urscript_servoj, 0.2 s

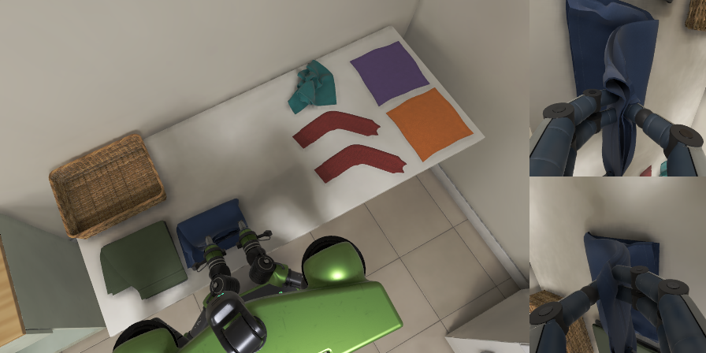R joints -51 -31 135 -59 -59 -119, 373 -79 148, 53 0 -85, -85 0 -53, 0, tips 0 -14 143, 12 3 144, -12 2 144. L joints -56 -27 133 -61 -65 -118, 372 51 147, 53 0 -85, 85 0 53, 1, tips 0 12 144, 12 -6 146, -12 -5 145. Torso joints 652. Base. Camera 26 -60 1560, 34 -12 -93, -41 -91 -3
servoj([-0.8891, -0.5372, 2.3549, -1.0251, -1.0349, -2.0823]) # right
rq_move(255) # right
set_thumb([0.000, -0.014, 0.143]) # right
set_index([0.012, 0.003, 0.144]) # right
set_middle([-0.012, 0.002, 0.144]) # right
servoj([-0.9823, -0.4684, 2.3145, -1.0643, -1.1334, -2.0554]) # left
rq_move(253) # left
set_thumb([0.000, 0.012, 0.144]) # left
set_index([0.012, -0.006, 0.146]) # left
set_middle([-0.012, -0.005, 0.145]) # left
set_torso([0.652])
set_base([0.000, 0.000, 0.0000])

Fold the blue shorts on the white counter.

servoj([-1.0326, -0.5949, 2.2575, -1.2041, -1.0897, -1.8327]) # right
set_thumb([0.000, 0.013, 0.128]) # right
set_index([0.012, -0.017, 0.133]) # right
set_middle([-0.012, -0.016, 0.134]) # right
servoj([-1.1026, -0.5242, 2.2239, -1.1981, -1.1676, -1.8430]) # left
rq_move(255) # left
set_thumb([0.000, -0.017, 0.126]) # left
set_index([0.012, 0.018, 0.133]) # left
set_middle([-0.012, 0.015, 0.133]) # left
